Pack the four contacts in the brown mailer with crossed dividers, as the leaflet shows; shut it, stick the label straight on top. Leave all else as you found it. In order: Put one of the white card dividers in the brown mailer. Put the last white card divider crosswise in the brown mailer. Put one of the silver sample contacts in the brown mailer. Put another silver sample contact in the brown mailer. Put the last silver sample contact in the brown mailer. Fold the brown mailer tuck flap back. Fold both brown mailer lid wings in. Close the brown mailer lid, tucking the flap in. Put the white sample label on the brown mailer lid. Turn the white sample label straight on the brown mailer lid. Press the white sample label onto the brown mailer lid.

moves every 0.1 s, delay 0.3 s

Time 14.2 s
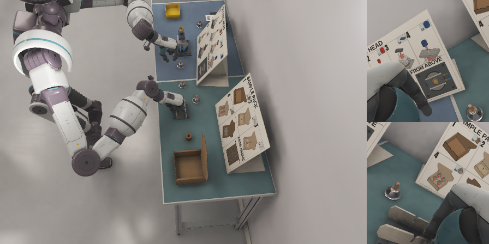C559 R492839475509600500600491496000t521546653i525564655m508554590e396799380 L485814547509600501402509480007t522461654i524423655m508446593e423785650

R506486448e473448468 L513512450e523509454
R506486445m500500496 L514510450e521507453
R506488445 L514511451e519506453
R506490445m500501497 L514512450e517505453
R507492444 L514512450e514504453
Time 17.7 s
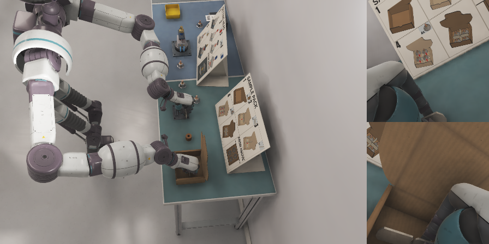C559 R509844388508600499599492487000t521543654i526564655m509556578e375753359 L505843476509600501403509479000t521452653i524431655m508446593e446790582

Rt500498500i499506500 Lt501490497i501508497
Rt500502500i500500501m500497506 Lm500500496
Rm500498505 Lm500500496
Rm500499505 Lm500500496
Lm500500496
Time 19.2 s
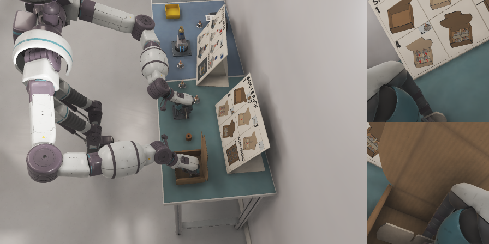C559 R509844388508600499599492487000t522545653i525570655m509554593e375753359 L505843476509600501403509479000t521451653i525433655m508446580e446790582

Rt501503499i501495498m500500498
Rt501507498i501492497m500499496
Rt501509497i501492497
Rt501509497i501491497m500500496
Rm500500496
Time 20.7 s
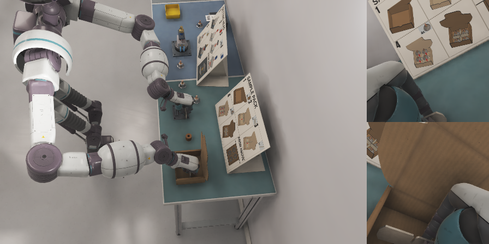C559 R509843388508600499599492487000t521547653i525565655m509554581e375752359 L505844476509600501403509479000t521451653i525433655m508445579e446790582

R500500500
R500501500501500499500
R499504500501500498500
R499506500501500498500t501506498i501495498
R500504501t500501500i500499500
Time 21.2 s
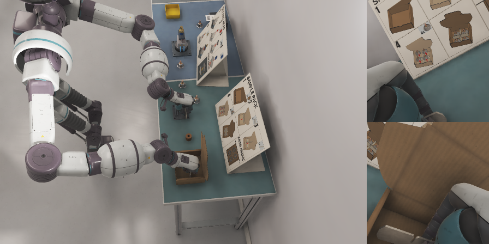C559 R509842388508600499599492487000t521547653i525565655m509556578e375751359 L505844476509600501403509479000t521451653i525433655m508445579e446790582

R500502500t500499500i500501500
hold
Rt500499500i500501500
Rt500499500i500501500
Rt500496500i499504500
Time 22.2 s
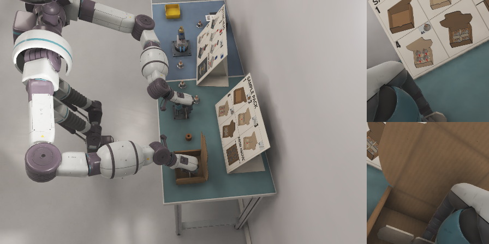C559 R508844388510600500599490487001t521542653i524570655m509556579e375751359 L505843476509600501403509479000t521451653i525433655m508445579e446790582

R500489500m500500503 L500487500
R500480500m500501504 L500475500499500501500
R500474500m500500503 L499468499497499501500e505487504
R499471502501500501500m500500503 L498467498494498501500e504489506
R496468507506501503500 L497471496489497502500e500498509
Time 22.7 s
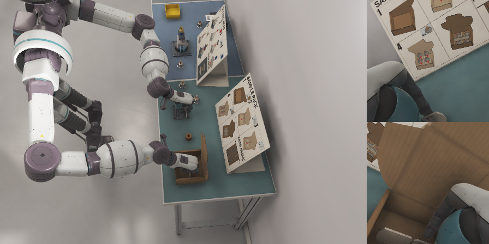C559 R508842389510600500599490487003t521541653i524575655m509554588e375749359 L505841476509600501403509479000t521451653i525433655m508445579e446789582

R494468512511502505500t500497501i500503500m500500502 L496477495484496503500e496508512
R492476517514503507500 L495483495482495503500
R491485520516503508500t500497500 L495486494482495503500
R490489520518503508500 L495487493482496503500
R490490519518503508500 L495488493482496503500
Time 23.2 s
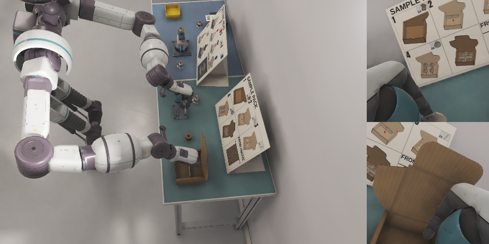C559 R507825393506599510599496484005t521540653i524576655m509554593e373739358 L504825473506598482404501473000t521451653i525432655m508445579e447787586

R490491519518503508500 L495489494482495503500e490519511
R490491520518503508500 L495488494482495503500e489519510
R490491520518503509500 L495488494481495503500e488521509
R490491521518503509500 L494490493481495503500
R490492521518503508500 L494490493482495503500
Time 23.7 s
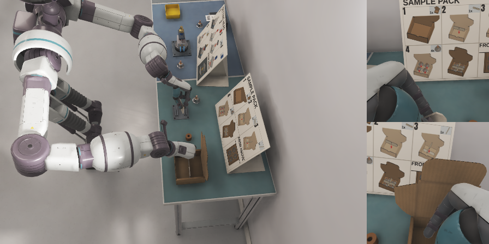C559 R501819405494591541597515480008t521537653i524578655m509554593e372735358 L501818468503587451407485467000t521451653i525432655m508445579e442797592

R490492520518504508500 L494489493482495502500
R489493520518503509500 L494490492482496502500
R489493521518503508500 L494491492481496503500e483524502
R490492521518503508500 L495490493481495503500e482523500
R489493521518503508500 L494490493482495503500e480525498
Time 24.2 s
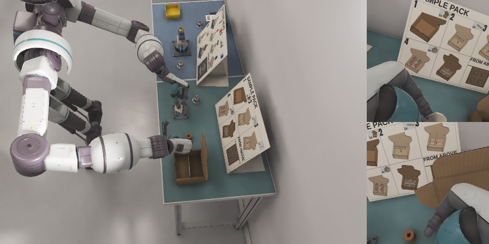C559 R495814417486572568592536482008t521537653i524578655m509554593e371735358 L497811464504566425411469467000t521451653i525433655m508445579e435809595

R489493520518503508500 L493491492482495503500e479526495
R490494518516503507500 L494491491481495503500e479526493
R493495514512502506500 L494491491481495503500
R496497509508501504500 L494490491482495502500
R498499504 L494491492483495502500
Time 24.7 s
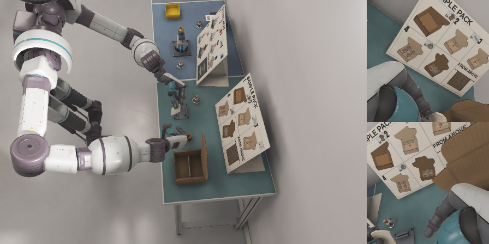C559 R490809428482546587585551490008t521537653i524578655m509554593e370735358 L495805459508542409416454472000t521451653i525432655m508445579e425822595

L494492492484496502500
L496494494487497502500
L497496496491498501500e489510493
hold
hold
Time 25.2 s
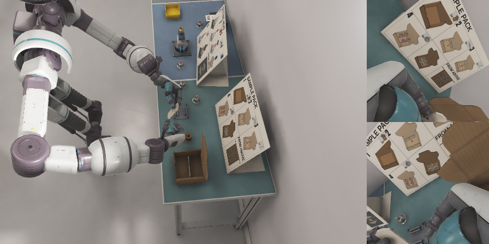C559 R488807433482534592582557495008t521537653i524578655m509554593e370736358 L492798454514510402421442483000t521451653i525433655m508445579e413835589

L500500500
hold
R499501502
R496503510500502498500
R493506518499502497500
R492506520499502497500
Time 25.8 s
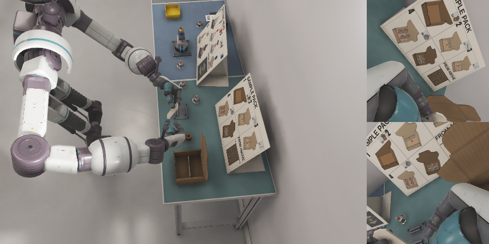C559 R488807433482534592582557495008t521537653i524578655m509554593e370736358 L491797453516504401421440485000t521451653i525432655m508445579e410837587

R494506518
R496505515
R497505512t500503500i500497500
R499503507t500505500i500494500
R499501504t500505500 Lt502492497m500499500
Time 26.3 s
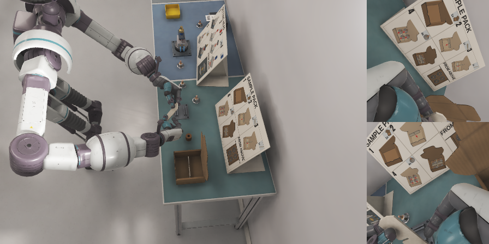C559 R485810442486536592584554492008t521537653i524578655m509554593e370734358 L491797453516504401421441485000t521451653i525432655m508445579e410837587

Rt500504500i501494500
Rt500504500i501494500
Rt500504500i501494500
Rt500504500i501494500
Rt499504500
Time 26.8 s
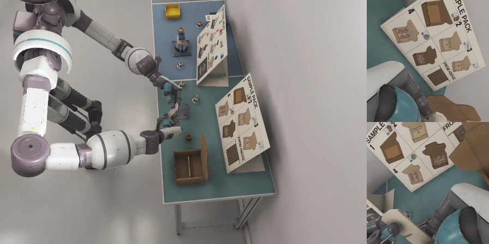C559 R484811445486535592584554492000t522542653i524572655m509554593e370735358 L491797453516504401421440485000t521451652i525432655m508444579e410837587

Rt499500500i500498499
Rt500504499i500496499m500500499
Rt501508497i501493498m500500496 Lt501495499i501505498
Rt501511496i501492497 Lt500499500i500501500
Rm500500496 L500500501t500501500i500499500
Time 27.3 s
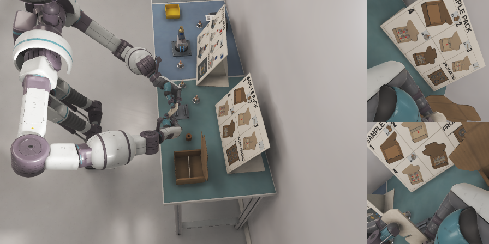C559 R484811445486535592584554492000t521545654i525565655m509554593e370735358 L491797453516504401421440485000t522451652i525433655m508444579e410837587

Rt501511497i502490497m500500496
Rm500500496 Lt500501500i500499500
Ri502489496m500500496 Li500499500
R501499497 L499500503t500503500i499496500
R502496488499499498500m500500496 L498499513t500509500i499492500m500502504
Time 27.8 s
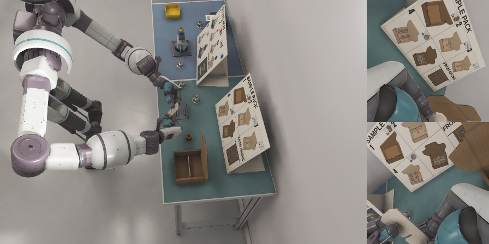C559 R484811445486535592584554492000t521547653i525565655m509554587e370735358 L491797454516504401421440485000t521453653i525431655m508444579e410837587

R504494480498496496500 L498499525501500499500t500503500i499498500
R504497479496492493500m500500496 L500499535503503497500t500503500i499497500m500502505e500494538
R504502482495489489500 L504500542505506493500t500503500i499497500m500502505e505485552
R505504485494488487500t502510497m500501498 L509500548508509490500t500503500m500502505e507476562
R505505486494488487500 L512501552510510488500m500501504e507470567
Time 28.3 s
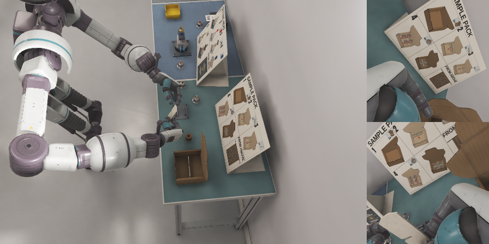C559 R485809438484538591587550494000t521547653i525565655m509554581e369734358 L490797461515505401420442484002t521459653i524426655m508446582e409838592

R504505486494487487500 L513499554510511487500i500499500m500500503e506464568
R503505486493487487500 L512500554510512487500i500499500m500500503e503462566
R504504486493487487500 L512499554510512487500m500499502e500459562
R504504487494487487500 L512500555511511487500m500499502e497457557
R504505488494487487500 L512500555511511487500m500499502
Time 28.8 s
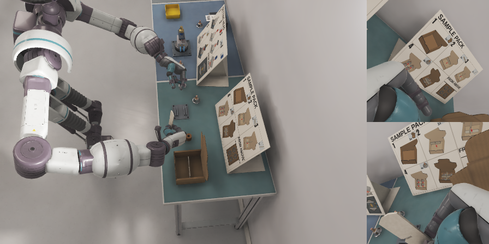C559 R487812430475553581595529511000t521547653i525565655m509555579e371739358 L495798487502519402409461491005t521461653i523423655m509448589e412826623

R504505487493487487500 L512500554510512488500m500499502
R505505488493487487500 L512500553510512488500m500499502
R506504488494487487500 L512499553511511487500m500499501
R506504489494487487500 L512500553511511487500
R507504489494487487500 L512500553510511487500
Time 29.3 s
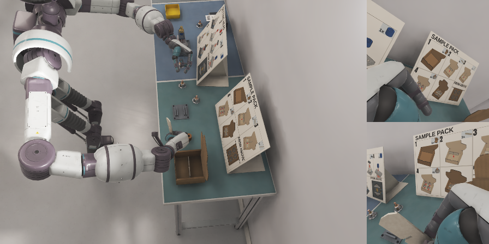C559 R489815422472570566595508532000t521547653i525565655m509555579e373744358 L501799516489539408401484505006t521461653i523422655m509447592e410805651

R507504489493487487500 L511500553510511487500e489483520
R507504489493487487500 L511500553510511487500
R508504490494487487500 L510500552511511488500
R509504491494487487500 L510500551511511488500
R509504490493488487500 L510500551511511487500
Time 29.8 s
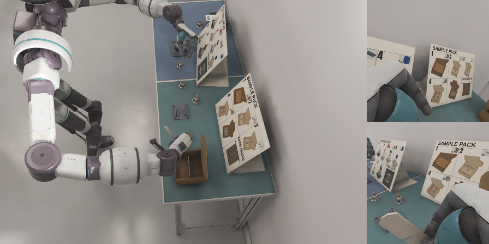C559 R492818416476582552585493551000t521547653i525565655m509555579e376750359 L506799541485557419402504521007t521461653i523422655m509446593e404792666

R509505490493488487500 L510501551510511487500e495493506
R509504491493487487500 L510500551510511487500e497492506
R510504492493487487500 L510500552511511487500e498492505
R510505491493487487500 L510502552511511488500e500493504
R510503491494487487500 L510500551511511488500e501492503
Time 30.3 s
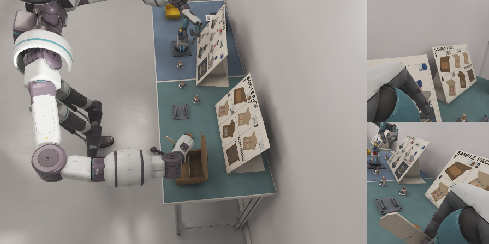C559 R497821410487592537568481571000t521547653i525565655m509555579e380756360 L512800570486574435412520542007t521461653i523422655m509446593e400788671

R510505491494487487500t503510497i501490497 L509501551511511487500e501492502
R510504491493487487500 L509501551511511487500e502492502
R510505491493488487500 L509501551511511488500e503491501
R510506491493488487500 L509505550511511488500e504493501
R511504491493487487500 L510506549511511487500e504493500
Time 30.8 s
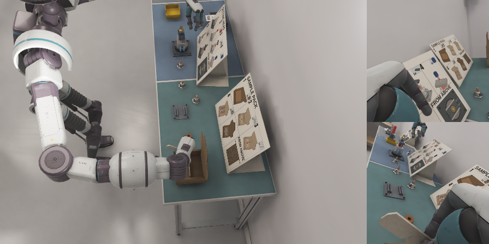C559 R504823404505597523540477589000t521547653i525565655m509555579e384762362 L519801601496589454431530565007t521461653i523422655m509446593e399785673

R510505491493487488500 L509513548511510487500e503495500
R510504491494488488500 L508517546511510487500
R508505491494489489500 L507523545512510488500
R506504494495492491500 L507528543512510488500
R504501496497495494500 L508530542511511487500
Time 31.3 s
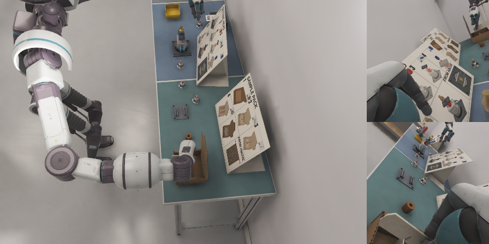C559 R509826399522597514516482597000t521547653i525565655m509555579e387766364 L524804626509595469450531581007t521461653i523422655m509446593e400781674

R502501498 L507532541511511487500
L507533541511510488500e504501497
R500500500500500500500 L506531541511509488500e504499498
L506527537511509489500
L504521528508507491500
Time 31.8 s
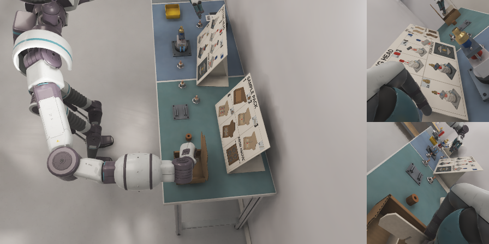C559 R512827396533594511500488599000t521547653i525565655m509555579e389769365 L529821652529594485477522595007t521461653i523422655m509446593e402783672

L503514517506504494500
L501507508
hold
L500500500
hold
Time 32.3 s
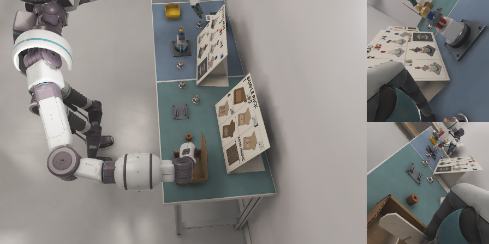C559 R512827396533594511500488599000t521547653i525565655m509555579e389768365 L532832667543590493492511599007t521461653i523422655m509446593e404784670

R501502500 L500503500
R504508499502503500500 L498510497
R506514499503506500500 L496517495
R506517500503506500500e500504501 L496519494
R505515500502505499500 L498516496
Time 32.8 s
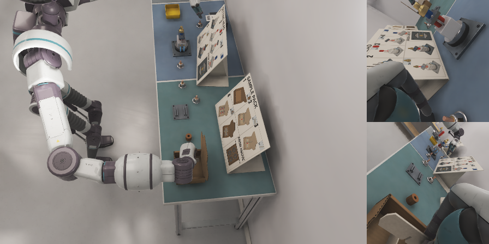C559 R512827396533594511500488599000t521547653i525565655m509555579e389769365 L532832668543590494492511599007t521461653i523422655m509446593e404784670

R503514500 L500513497
R501514500 L501510498t500499500i500503500
R500514500 L501507499t500496500i500505500
R500514499 L501504500i500506500
R500513500 Lt500496500i501506500
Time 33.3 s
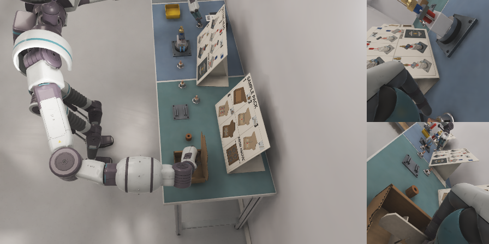C559 R515836396535593512509484598000t521547653i525565655m509555579e389771366 L531841665543590494492511599007t521461653i523422655m509446593e403788669

R500513501t504511497 Lt500496500i501506500
R500512500 Li500500499
R500511500t503507498i501494498 Lt500501500i500501499
R500506500t500502500i500499500 Lt501498499i501506498m500500499
R500503500t499500500i500501500 Lt501494498i502510498m500500496
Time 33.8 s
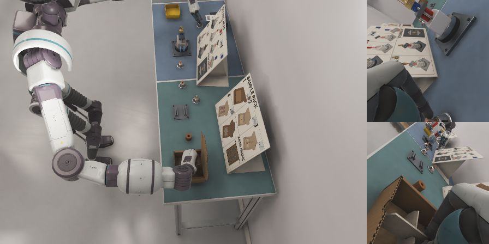C559 R515842395535593512509484598000t521547653i525565655m509555579e389775367 L531843665543590494492511599000t521457653i524429656m509446593e403789668

Rt500500499 Lt501492498i502510498
Ri500502500 L500497500m500500496
Rt501500500i500503501 L500487500t501491497m500500496
R499497500t501498500i499508502 L500476499i501508497m500500496
R496489498t501494500i498514500m500499505 L499469498500499500500t501490497i501509497m500500496e495488510
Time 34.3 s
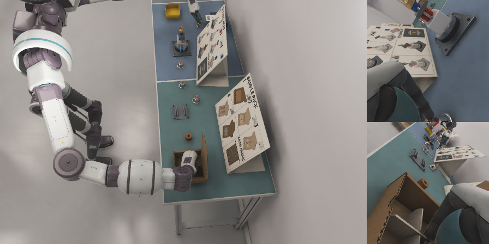C559 R515845395535593512509484598000t521544653i525564655m509555579e390777368 L531843665543590494492511599000t522456653i525432655m509446589e403789668

R492480497t500492499i497517500m500498509 L498468494500496500500m500500496
R489474498t500495500i499509499m500498509 L497470488500490500500m500500496
R487470502t500499500i500502499m500498505 L495476481500486500500m500500496
R486468509500501500500t500502500m500500503e486470489 L495481478500483500500
R487469519500502500500t500501500i500499500m500500503e484466489 L495485476499482500500m500499498
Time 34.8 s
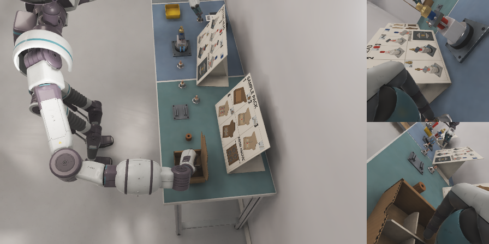C559 R514841395535593512509484598005t522539653i524575656m509554584e388773366 L531831664543590495489510599000t521456653i525432655m509446584e400785672

R490480535500504500500 L495487475499482500500
R493491549500505500500m500501502 L495488474499482499500
R495495555500506499500m500501502 L496485474499481499500
R496496555500506499500m500501502 L495487474500481499500
R496496555500506499500 L495486475500482499500
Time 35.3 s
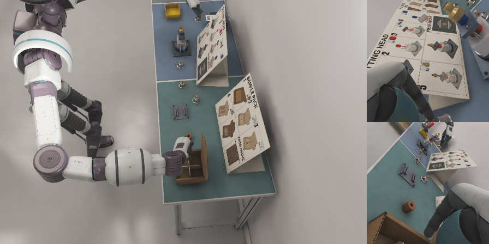C559 R507827403536593510513485598007t521538653i523578655m509553591e380759361 L528821653541591509459510591000t521456653i525432655m509445579e388784681

R496496555500506499500 L495486475500482500500e499493502
R496496555499506498500 L496487475500481500500
R496497555499506498500 L497487475500481500500
R495498555499506499500 L496488475500482500500
R496498556500506499500 L496485475500481500500
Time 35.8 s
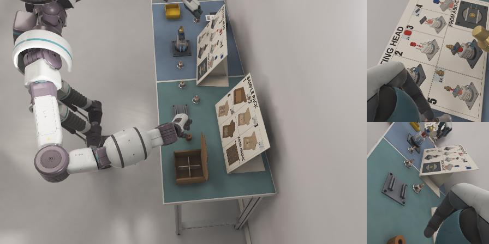C559 R506824432537593504524486596008t521538653i523578655m509554593e381759361 L525814640537590523431510572000t521456653i525432655m509445579e384780684

R496500555500506499500 L496485475500481500500
R496502555499506499500 L497487475500481500500
R496504555499506498500e526532520 L497487475501481500500
R496506555499506498500 L497487475501481500500
R496508554499506499500 L497486475501481501500
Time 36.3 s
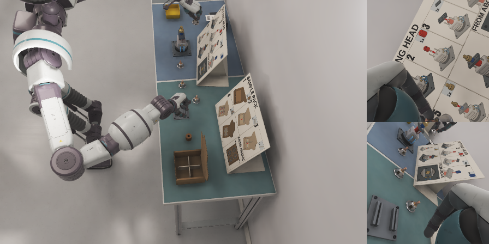C559 R504823464539592497535488593008t521538653i523578655m509554593e390771366 L523806626526590534409511540000t521456653i525432655m509445579e390782680

R496508554499506499500 L496487476501481501500
R496508554499506499500 L497487477501482501500
R496508554499506499500 L497489479501484501500e528497478
R495509555499506499500 L498491484501488501500
R495509554499506498500 L498494490501492501500
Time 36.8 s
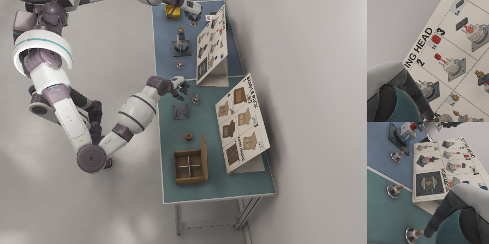C559 R502827493540591491545489588008t521538653i523578655m509554593e405791380 L520799614513590541401512507000t521456653i525432655m509445579e405785669

R496509552498506498500 L499498495500496501500t502491498
R497507547498505499500
R497505536499504499500
R497504523
R498503510500501500500
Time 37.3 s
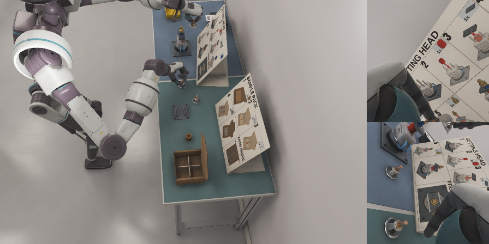C559 R501831522540590485555489583008t521538653i523578655m509554593e419811405 L519795608506590543401511491000t522456653i525432655m509445579e414784661

hold
hold
R500500500
hold
hold
